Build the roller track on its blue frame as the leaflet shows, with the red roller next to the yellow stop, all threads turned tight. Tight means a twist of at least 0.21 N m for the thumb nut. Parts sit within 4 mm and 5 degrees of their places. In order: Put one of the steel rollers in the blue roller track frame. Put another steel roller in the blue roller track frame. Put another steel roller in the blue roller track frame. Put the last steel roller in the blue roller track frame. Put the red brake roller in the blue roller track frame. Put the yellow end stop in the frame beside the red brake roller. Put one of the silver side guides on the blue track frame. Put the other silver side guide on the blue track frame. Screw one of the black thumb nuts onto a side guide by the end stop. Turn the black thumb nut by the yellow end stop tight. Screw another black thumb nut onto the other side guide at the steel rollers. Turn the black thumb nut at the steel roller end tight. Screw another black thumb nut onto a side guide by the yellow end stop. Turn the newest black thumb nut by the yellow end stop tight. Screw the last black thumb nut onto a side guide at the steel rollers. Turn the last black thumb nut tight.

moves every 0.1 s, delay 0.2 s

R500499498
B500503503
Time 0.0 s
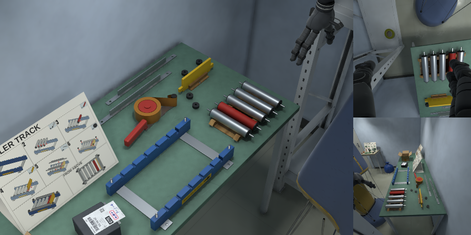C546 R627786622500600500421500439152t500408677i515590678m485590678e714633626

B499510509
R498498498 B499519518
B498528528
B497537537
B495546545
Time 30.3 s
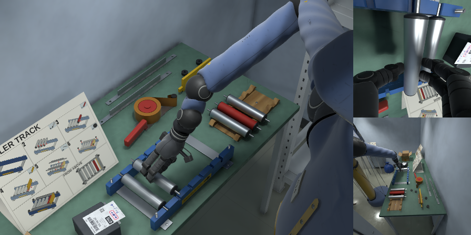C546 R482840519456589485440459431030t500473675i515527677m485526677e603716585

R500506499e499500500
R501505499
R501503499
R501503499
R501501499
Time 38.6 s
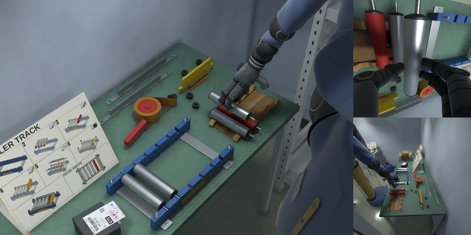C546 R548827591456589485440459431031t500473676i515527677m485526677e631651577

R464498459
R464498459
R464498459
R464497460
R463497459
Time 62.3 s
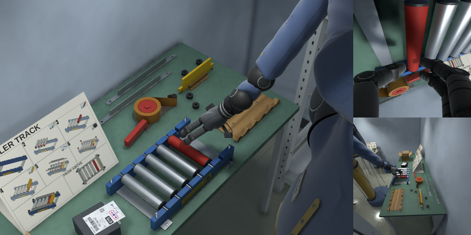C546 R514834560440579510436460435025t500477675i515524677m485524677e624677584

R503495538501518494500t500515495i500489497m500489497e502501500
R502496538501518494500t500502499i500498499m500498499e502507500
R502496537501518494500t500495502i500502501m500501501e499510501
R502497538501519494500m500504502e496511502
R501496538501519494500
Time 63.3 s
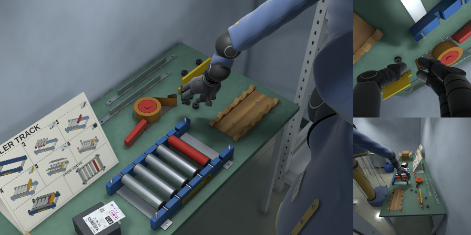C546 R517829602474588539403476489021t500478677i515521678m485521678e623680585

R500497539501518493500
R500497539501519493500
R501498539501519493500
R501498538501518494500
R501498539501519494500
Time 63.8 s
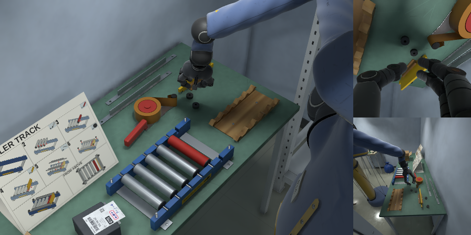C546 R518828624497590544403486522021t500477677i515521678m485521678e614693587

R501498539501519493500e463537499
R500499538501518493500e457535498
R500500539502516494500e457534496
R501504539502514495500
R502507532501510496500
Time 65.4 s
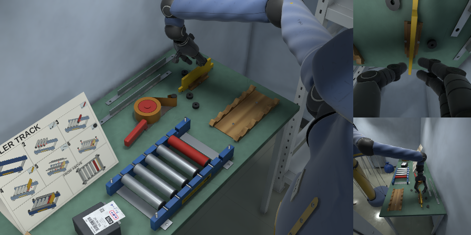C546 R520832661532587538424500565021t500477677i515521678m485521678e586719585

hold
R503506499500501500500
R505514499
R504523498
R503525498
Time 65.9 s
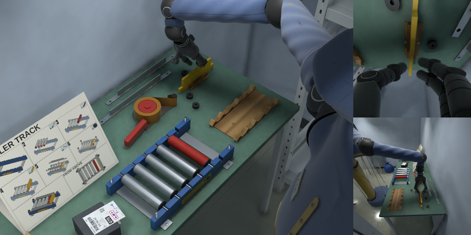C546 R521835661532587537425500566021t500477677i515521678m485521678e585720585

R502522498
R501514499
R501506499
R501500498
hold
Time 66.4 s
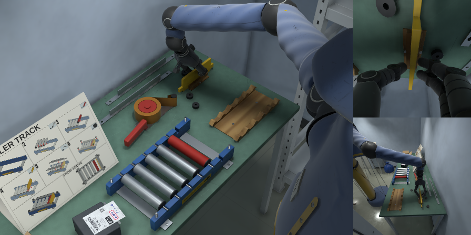C546 R522846661532587537425500566021t500477677i515521678m485521678e583725583

Rt500504500i500497500m500496500
Rt500505500i500496500m500495500
Rt500505500i500496500m500495500
Rt500505500i500496500m500495500
Rt500505500i500496500m500495500
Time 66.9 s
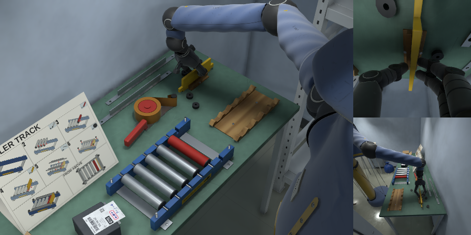C546 R522846661532587537425500566014t500481677i515518678m485517678e583725583

Rt500505500i500496500m500495500
Rt500500499i500496501m500500499
Rt500505498i500498499m500496498
Rt500514494i500491496m500489496
Rt500523489i500485493m500483493
Rt500524488i500483492m500481492
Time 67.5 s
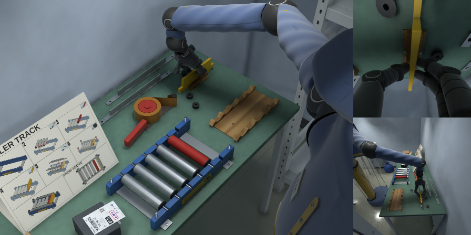C546 R522846661532587537425500566007t500484677i515514679m485514678e583725583

Rm500481492
Ri500483492
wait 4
R501497498
hold
hold
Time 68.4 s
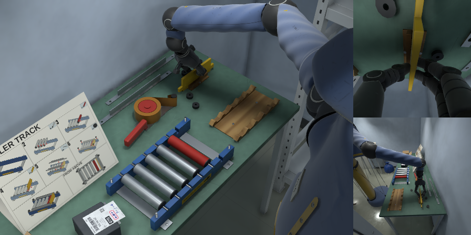C546 R522846661532587537425500566004t500487676i515514677m485513678e583725583

hold
R501489499
R501480498
R501469498
R501461495
R501457486500496500500
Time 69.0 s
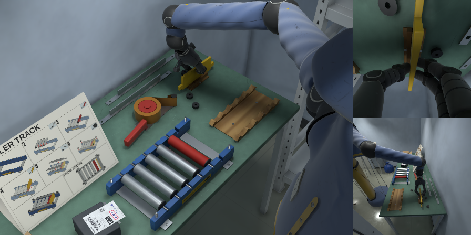C546 R522843661532587537425500566004t500487676i515514677m485513678e584724584

R501460474500490500500
R502469466500485500500
R502481462500483499500
R502491460499482499500
R500495459499481500500
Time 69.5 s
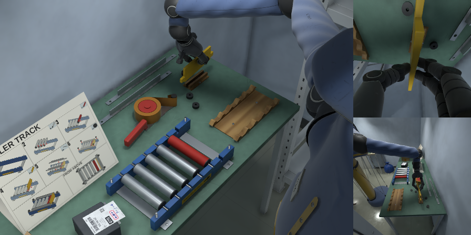C546 R522824652526587542417498555004t500487676i515514677m485513678e597710587

R501497459499480500500
R502499458499480500500
R502499458499481500500
R502499458499481500500
R501499459499481501500
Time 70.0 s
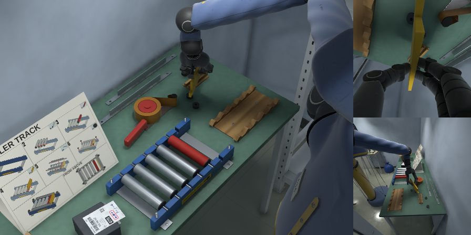C546 R521822631511586549403499523004t500487676i515514677m485513678e609698587

R501499459499480501500
R502498460499480500500
R502499459499481500500
R501498460499481501500e514483498
R501499459499480500500
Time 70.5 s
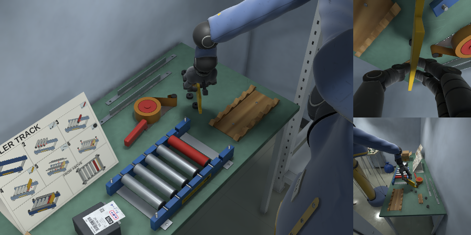C546 R521822610494586550401500487004t500487676i515514677m485513678e617687586

R501498460499480501500
R502499460499480501500
R502499460499480500500
R500499460500480500500
R501501460500481501500
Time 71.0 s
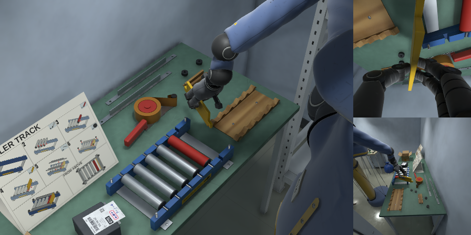C546 R521822589477586544411500454004t500487676i515514677m485513678e623678584

R501504459499481501500
R501508459499485501500
R501513461499489501500
R500515471
R500513483500498500500
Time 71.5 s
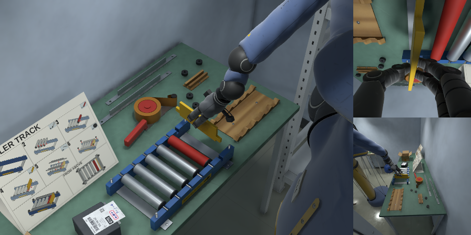C546 R521824568464586535431500428004t500487676i515514677m485513678e625675584

R500507492500499500500
hold
hold
hold
R501505499499499502500
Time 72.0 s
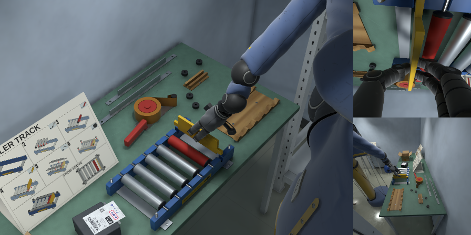C546 R520830560462587532435499424004t500487676i515514677m485513678e622680585

R501511499499499503500
R501512499499499502500
R501510498499499501500
R502509499
R501508499
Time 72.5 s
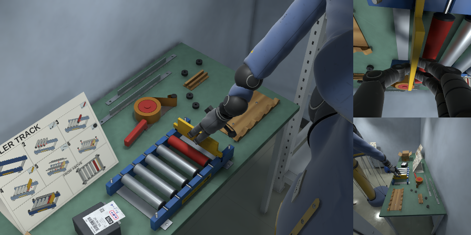C546 R520834560459586531436497423004t500487676i515514677m485513678e622682585

R500508498
R500507498
R501504499
hold
hold
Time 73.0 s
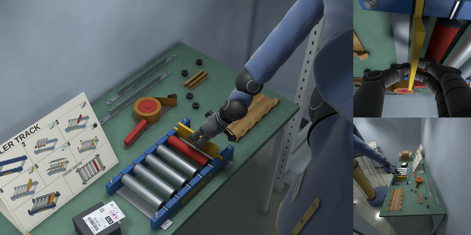C546 R520839560459586530436496423004t500487676i515513677m485513678e621686585

hold
Rt500511495i500491496m500490496
Rt500501500i500499500m500499500
Rt500499500i500501500m500501500
Rt500498500i500503500m500503500
Rt500497499i500504499m500504499
Rt500493500i500507500m500507500
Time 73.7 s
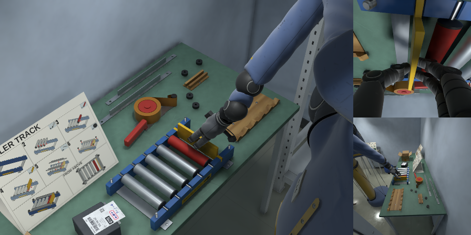C546 R520840560459586530436496423007t500485677i515515678m485514679e620686585

Rt500493500i500505500
Rm500504500
Rm500501500
hold
R500495498
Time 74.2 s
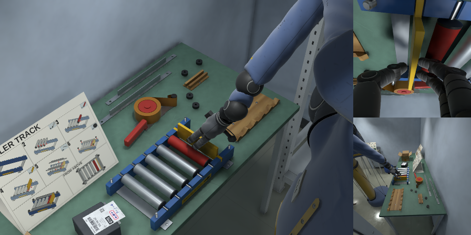C546 R521840560459586530436496423021t500478677i515521678m485522678e620686585

R500487498
R499478501t500502499m500498499
R497473504t500505498i500497499m500495498
R490474511501497499500t500501499i500499500m500498499
R481480522501492497500t500504499i500497499m500496499
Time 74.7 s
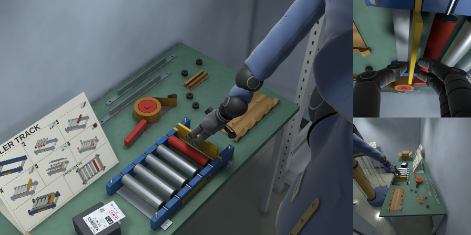C546 R520834560459586530436496423021t500478676i515521678m485521678e622682585

R476486530502487495500t500507498i500494499m500494499
R475491531502484494500t500509497i500493498m500493498
R475495530503483493500t500496502i500503501m500503501
R476497529503483493500i500504502m500506502
R475498529503483493500
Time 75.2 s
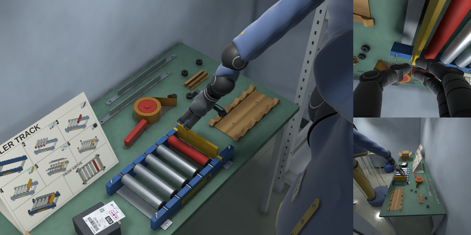C546 R509827574460588524453503412005t500487673i515515676m485513676e623677584

R476499528503483493500
R476499529503483493500
R475499529503483493500
R475499529503483494500
R475499529503483494500
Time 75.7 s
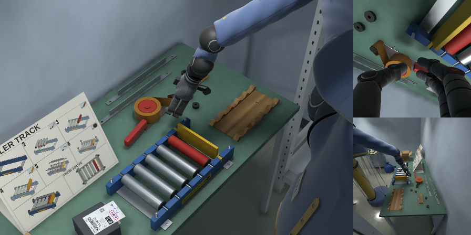C546 R496827590465592517484512402018t500479676i515520678m485520678e619685586

R476498529503483493500
R475498529503483493500
R475499528503483493500
R475499529503483493500e465530500
R475499529504483493500e463530498
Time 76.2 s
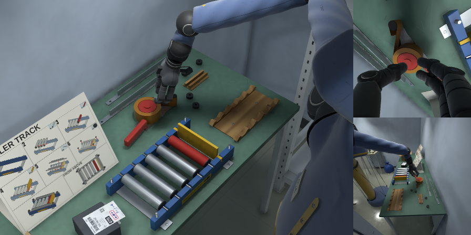C546 R483827606471595510518516403019t500479676i515520678m485520678e609699587

R473497531504482493500e457530497
R474500530504482493500
R475501529504483493500
R475503528504483493500
R475506527504483493500
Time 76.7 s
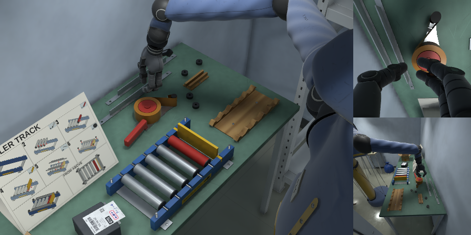C546 R470828622480598507550516415019t500479676i515520678m485520678e590713586

R479513524504484493500
R484523518504487494500
R491527511504491496500
R497522504503495498500
R501513501
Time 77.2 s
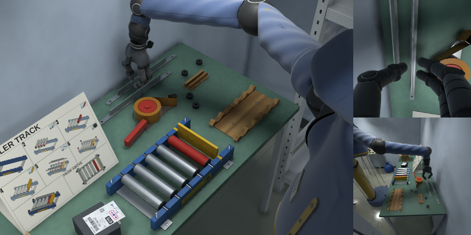C546 R459836635490599506573511433019t500479676i515520678m485520678e564723581

R502505499
hold
hold
R501505499
R501513500
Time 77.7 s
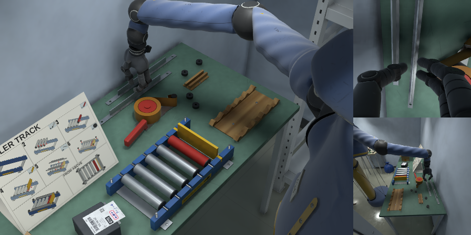C546 R459842636491599508575512435019t500479676i515520678m485520678e559726579

R502519500
R502520500
R501517499
R501511499
R501505498
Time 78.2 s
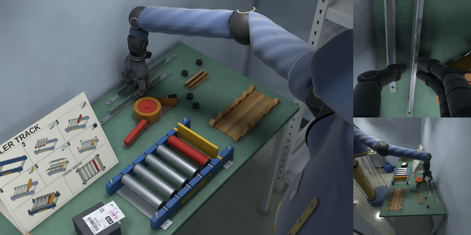C546 R459851636491599507575512435019t500479676i515520678m485520678e557730578

hold
hold
hold
Rt500504500i500496500m500496500
Rt500505500i500495500m500495500
Rt500505500i500495500m500495500
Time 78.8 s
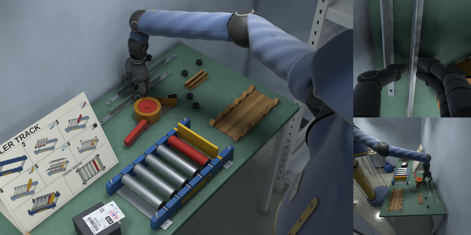C546 R459853636491599508575512435019t500479676i515520678m485520678e556732577

Rt500505500i500495500m500495500
Rt500505500i500495500m500495500
Rt500505500i500494500m500495500
Rt500505500i500494500m500495500
Rt500501499i500498499m500499499
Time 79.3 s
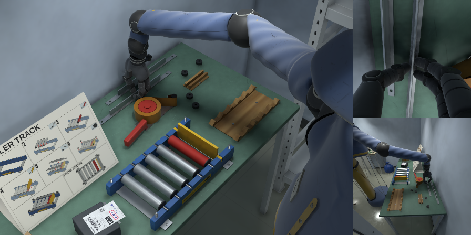C546 R459853636491599508575512435005t500486677i515513678m485513678e556732577

Rt500509496i500493496m500493497
Rt500517491i500486493m500487494
Rt500523488i500482491m500482492
Rm500483492
Ri500482492m500483492
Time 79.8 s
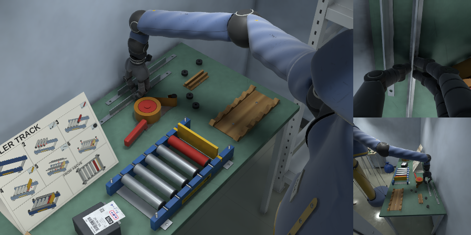C546 R459854636491599508575512435000t500489676i515510678m485510678e556732577

hold
hold
R503493496
R505488493
R508482491
R511476488
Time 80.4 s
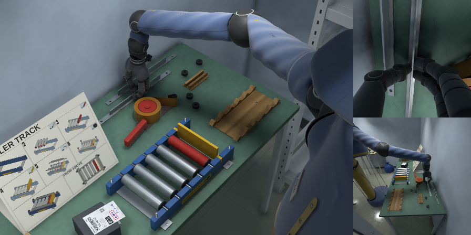C546 R459853636491599508575512435000t500490676i515510678m485510678e557731577

R514466483
R517458478
R519454476
R520453475
R519452475498500499500
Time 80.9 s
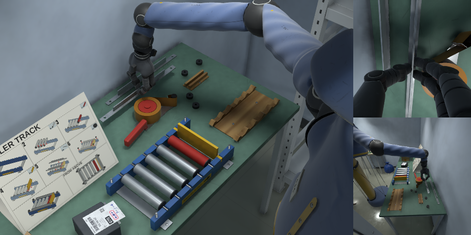C546 R465839629490599509575513435000t500490676i515510678m485510678e571723582

R519452474497500498500
R519453474497500497500
R519454472497500497500
R517463465
R514477457497500498500
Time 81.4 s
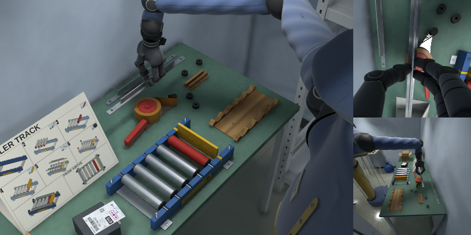C546 R475816615492599507575511435000t500490676i515510678m485510678e586711586

R508498453497500497500
R501517453497500497500
R496529455
R495533456498500498500
R496530455497500498500e484514497
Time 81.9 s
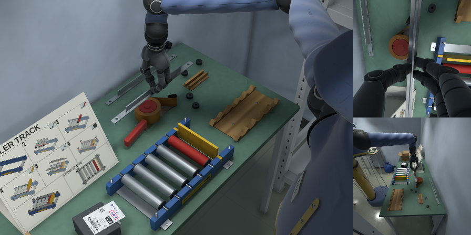C546 R480809594495600504575506434000t500490676i515510678m485510678e590708587

R497525453498499498500e481509497
R496517451498499499500e482508497
R495513450498500499500e479506497
R496510457e484504498
R496507465
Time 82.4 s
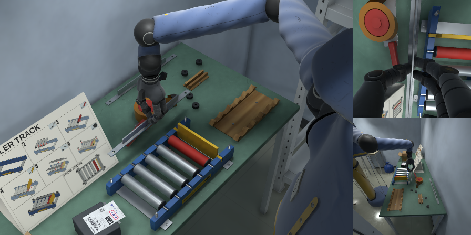C546 R477825570499600501576501435000t500490676i515510678m485510678e582715585

R499505474
R499502482e492503498
R500500490e494499499
hold
hold
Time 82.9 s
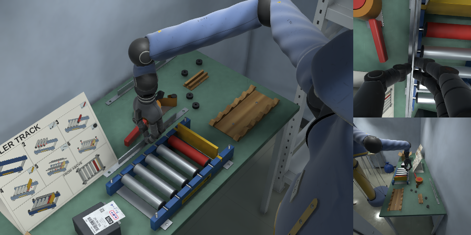C546 R475830554499600500575500434000t500490676i515510678m485510678e575717584

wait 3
R501498499
hold
R501498499
R501498499
hold
hold
R502501497500500499500
R504503496499500497500e492499499
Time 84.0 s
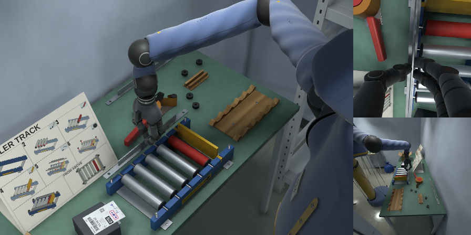C546 R475830553499600499575500434000t500490676i515510678m485510678e575717584

R504504496498501497500i500481491m500482491e491498499
R503502497498501497500e494497500
R503501497
hold
hold
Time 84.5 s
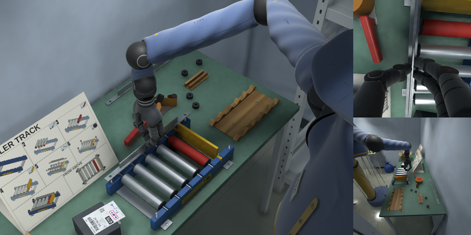C546 R477833552503600497575495434000t500490676i515510678m485510678e572716584

hold
R501499499
R501500498
R501501498
R501501499
R501503499500500501500
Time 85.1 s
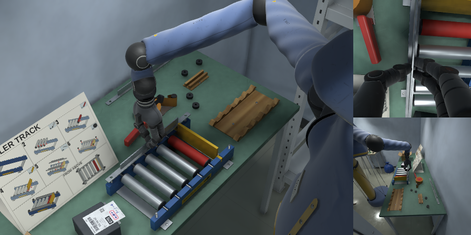C546 R477833552504600497575495434000t500490676i515510678m485510678e572716584

R500504499
R501504499
R501504499
R501505498
R501504498
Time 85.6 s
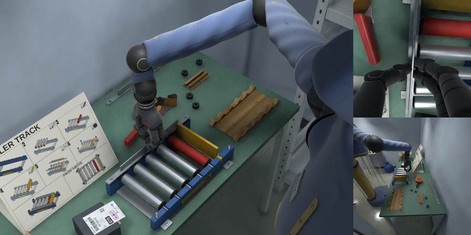C546 R477836552503600497575495434000t500490676i515510678m485510678e572717584

R501501499
hold
hold
hold
R500499499t500510495i500490496m500491496
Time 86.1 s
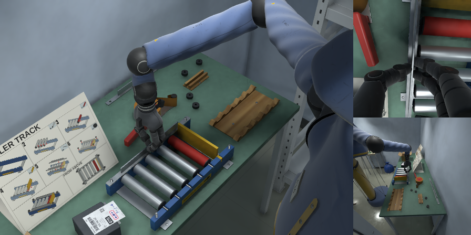C546 R477838552503600497575495434000t500490676i515510678m485510678e571718584

Rt500499500i500499500m500499500
Rt500499500i500501500m500501500
Rt500498500i500503500m500503500
R501498498t500497500i500504500m500504500
Rt500493500i500508500m500507500
Rt500492500
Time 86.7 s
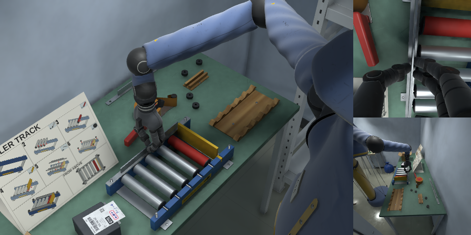C546 R477839552503600497575495434003t500487676i515512678m485512678e571718584

Rt500495500
Rm500502500
hold
R501494499
R501487499
R500481503t500499501m500501500
